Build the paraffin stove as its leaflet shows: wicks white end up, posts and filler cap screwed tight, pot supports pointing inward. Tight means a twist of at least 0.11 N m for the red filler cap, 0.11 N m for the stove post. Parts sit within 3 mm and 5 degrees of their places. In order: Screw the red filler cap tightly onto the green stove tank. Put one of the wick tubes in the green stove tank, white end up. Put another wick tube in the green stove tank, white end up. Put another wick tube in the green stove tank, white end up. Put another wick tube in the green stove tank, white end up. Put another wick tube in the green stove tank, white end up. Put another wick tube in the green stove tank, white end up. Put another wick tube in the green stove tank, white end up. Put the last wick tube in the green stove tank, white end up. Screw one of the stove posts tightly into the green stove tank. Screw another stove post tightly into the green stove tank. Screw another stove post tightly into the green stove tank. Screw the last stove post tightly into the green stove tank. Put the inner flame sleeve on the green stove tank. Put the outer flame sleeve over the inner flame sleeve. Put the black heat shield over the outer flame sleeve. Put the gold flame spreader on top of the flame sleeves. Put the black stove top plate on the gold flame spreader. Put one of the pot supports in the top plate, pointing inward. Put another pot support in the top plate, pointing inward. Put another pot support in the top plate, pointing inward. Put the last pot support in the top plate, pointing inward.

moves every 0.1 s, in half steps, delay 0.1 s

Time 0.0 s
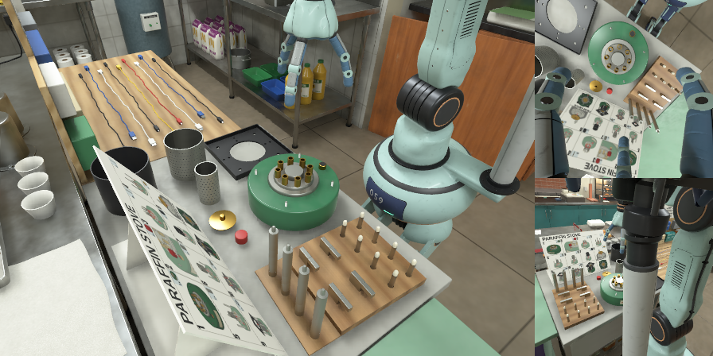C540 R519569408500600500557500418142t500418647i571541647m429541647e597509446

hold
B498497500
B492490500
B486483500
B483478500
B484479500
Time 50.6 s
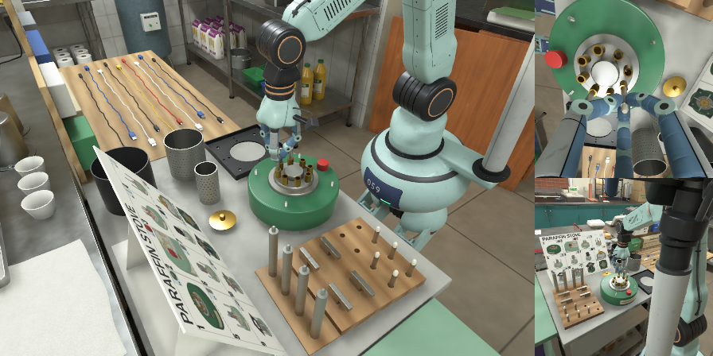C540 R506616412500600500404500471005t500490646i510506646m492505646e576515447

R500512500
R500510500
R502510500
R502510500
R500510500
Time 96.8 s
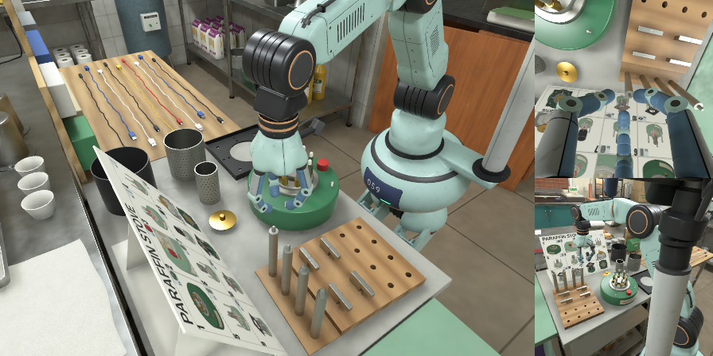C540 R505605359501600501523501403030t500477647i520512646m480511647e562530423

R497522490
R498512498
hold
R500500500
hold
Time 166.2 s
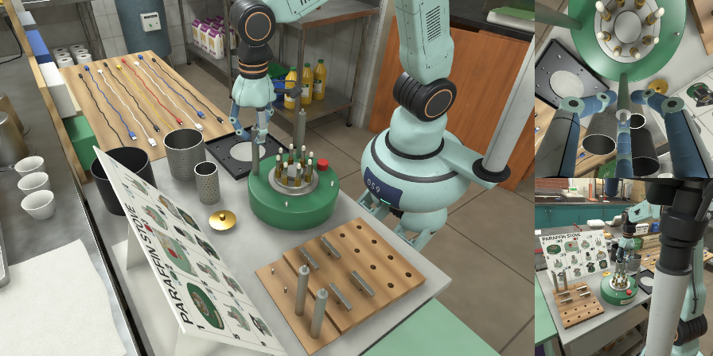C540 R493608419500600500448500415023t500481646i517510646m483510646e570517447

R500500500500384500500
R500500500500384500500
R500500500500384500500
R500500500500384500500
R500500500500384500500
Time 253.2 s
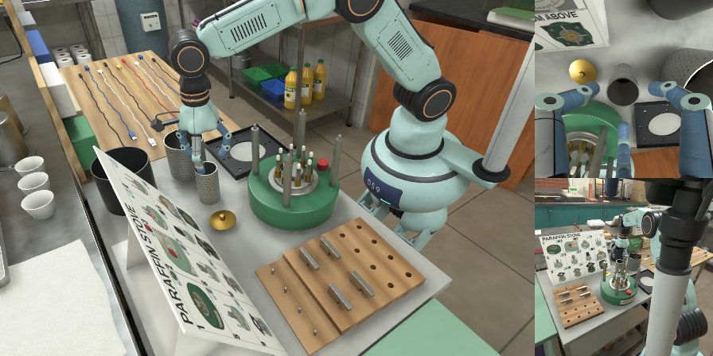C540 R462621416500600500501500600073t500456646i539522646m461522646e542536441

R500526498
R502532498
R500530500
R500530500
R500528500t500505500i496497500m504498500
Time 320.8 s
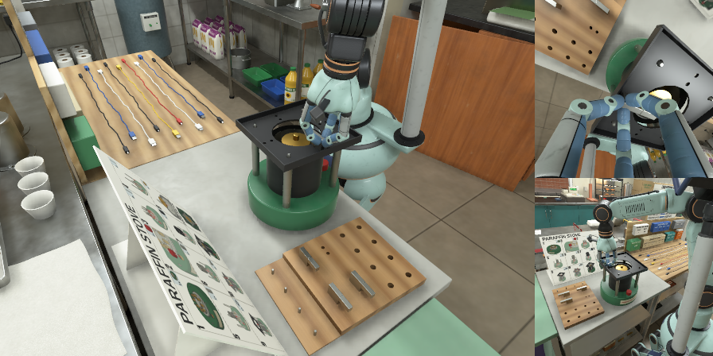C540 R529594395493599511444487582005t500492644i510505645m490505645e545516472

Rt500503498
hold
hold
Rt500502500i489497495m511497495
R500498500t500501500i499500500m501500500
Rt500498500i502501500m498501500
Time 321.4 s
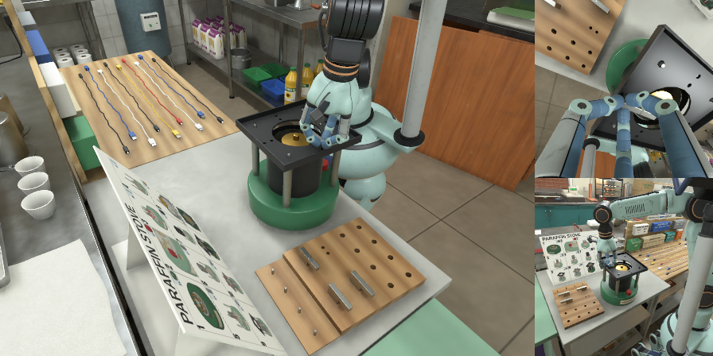C540 R529595395493599511444487582005t500491644i510505645m490505645e545516472

R500496500t500496500i503502500m497502500
R500488500i503502499m497502499
R500480496500496500500t500497500
R495468482500480498500t500496500i501501500m499501500
R488464465500460494500t500495501i502502501m499501501
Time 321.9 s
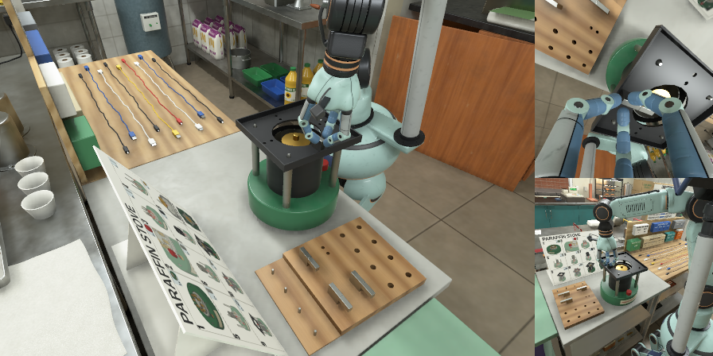C540 R529592395493599511444487582014t500487645i514507645m486507645e545516473

R484486447503434492500m498502501
R481512434503410490500t500495501i503502501m497502501
R481530434503398488500t500496501i503502501m497502501
R482536443501398488500
R485540451501398490500
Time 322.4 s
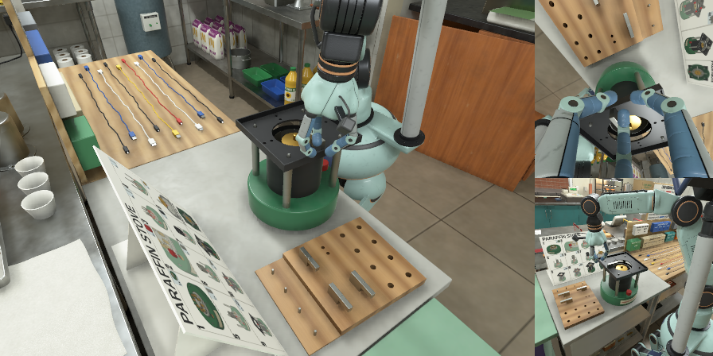C540 R525591380495599509404492528023t500480646i517510646m483510646e543522460

R487544457499396490500
R489548463499398490500
R490552469499398492500
R492554475499398492500
R493556479499398492500
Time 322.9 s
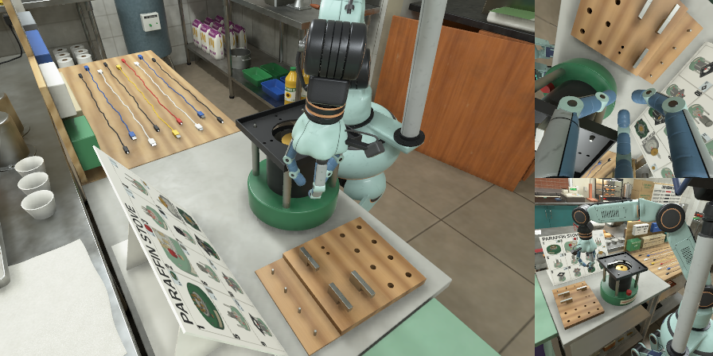C540 R521603369497600506422501438025t500479646i518510647m482510647e541530450

R495560484498398494500
R495564486496398494500
R495570488496398494500
R497574492496400496500
R498572494496418498500
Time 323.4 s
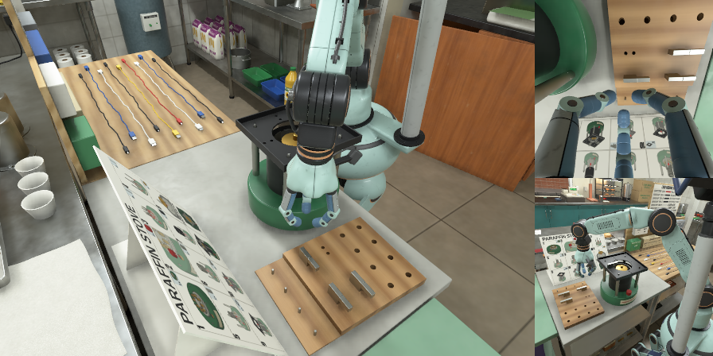C540 R520620364499600502506502400025t500479646i518510647m482510647e538535445

R500568498496438498500
R500550498498468500500
R500530500500490500500
R500514500
hold
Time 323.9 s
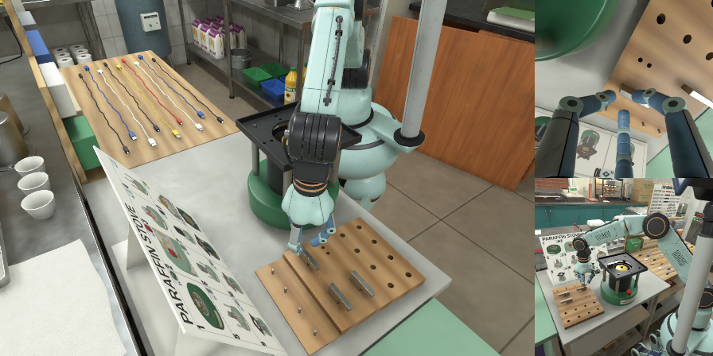C540 R520636363500600501551500414025t500479646i518510647m482510647e537539441

hold
hold
R500512502
R500526502t500504500i497498500m503498500
R500530500t500504499i495497498m505497498
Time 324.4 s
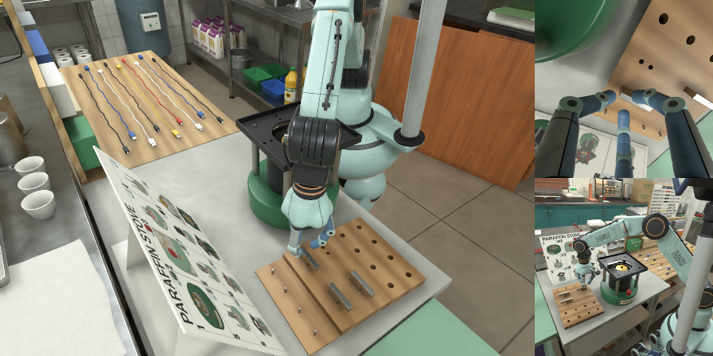C540 R520638364500600501551500414025t500479646i518510647m482510647e537539441

R500524500t500503500i497498500m503499500
Rt500504498i494497497m506497497
Rt500499501i501501501m499501501
R500500500t500504498i495497497m506497497
Rt500508497i491494495m510494495
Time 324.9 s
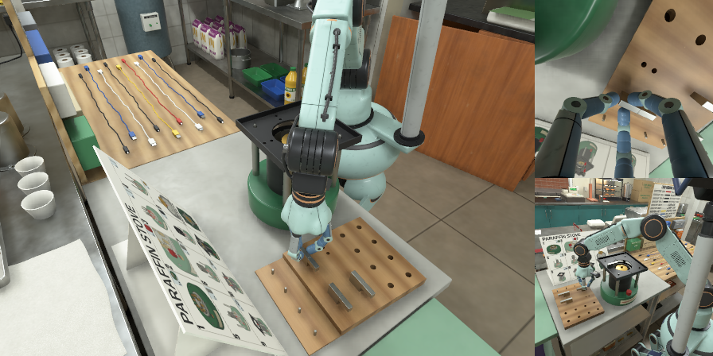C540 R520642364500600501551500414015t500484646i513508645m487508645e536541439

Rt500513494i484491491m516491491
Ri485492491m515492491
hold
Ri485494492
hold
Ri485495492m515494491
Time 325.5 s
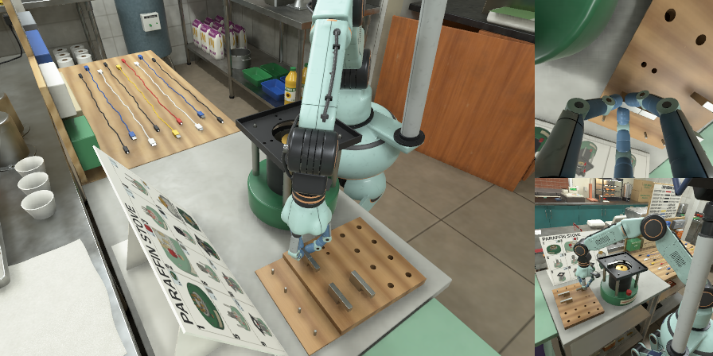C540 R520642364500600501551500414006t500489644i511504644m490505644e536541439

hold
hold
R500494500
R500488500
R500480500i484496491
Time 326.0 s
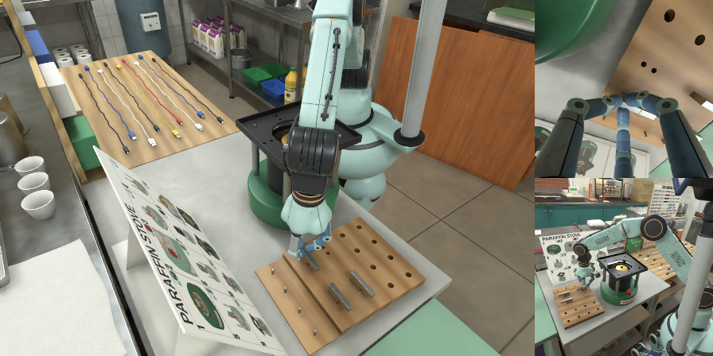C540 R520641364500600501551501414006t500489644i510504644m490505644e536541439

R500470500
R500450500
R500428500500498500500m516495491
R500400500500490500500
R500380500500478500500
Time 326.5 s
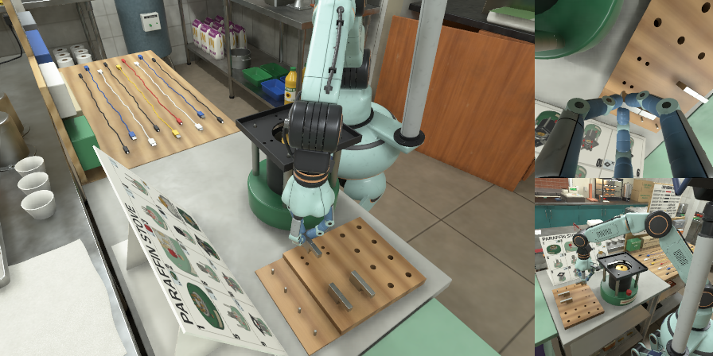C540 R519628364500600500552500414006t500490644i510505644m490505644e537537443

R498370502500450498500
R495372508502424496500i484496491
R489380517502412494500
R482386529502404494500i483496491
R473406548500404494500m517495491
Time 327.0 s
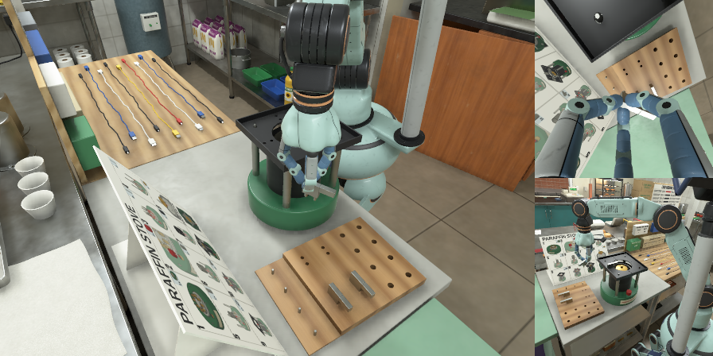C540 R517591368502600502595498468006t500490644i510505644m490505644e539530450

R463422568500404494500
R450454589500406494500t500507497i483496491
R443486602498412494500t500506497m517495490
R442512606498434494500
R447526599500458496500
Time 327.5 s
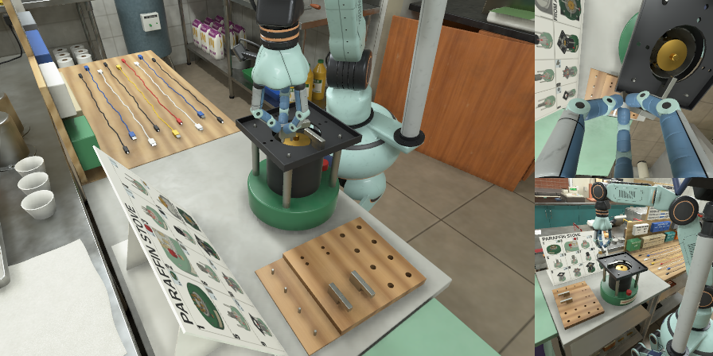C540 R506580389505600503591494541006t500490644i510505644m490506644e537522464

R461538571502480500500m518495490
R477542542
R489534519502498500500i482496490
R495524508
R498512502t500505497
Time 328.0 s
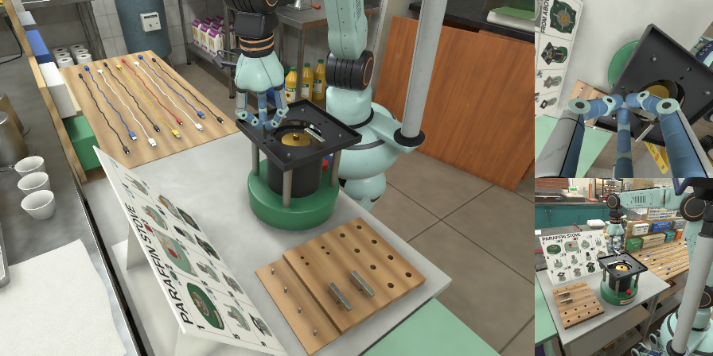C540 R498590403506600505584492553006t500490644i510506644m490506644e537517475

Rm518494489
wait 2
R500500498
R500500498500496500500
R500502498500494500500m519495489
R500506498
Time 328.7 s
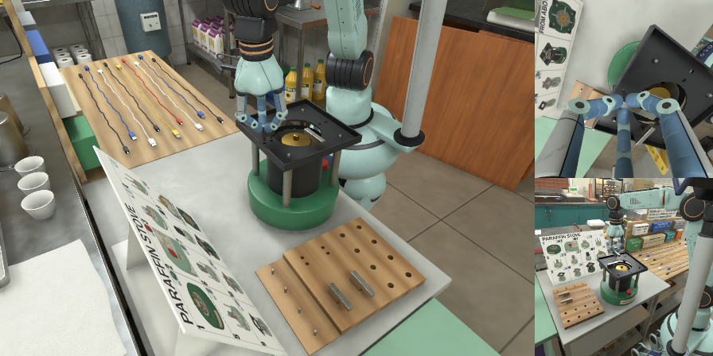C540 R498591402506600505584493554006t500490644i510506644m490506644e537518474

R500510500t500504498
R500510500i481496490
R500508500i481496489
R500508500
R500510500
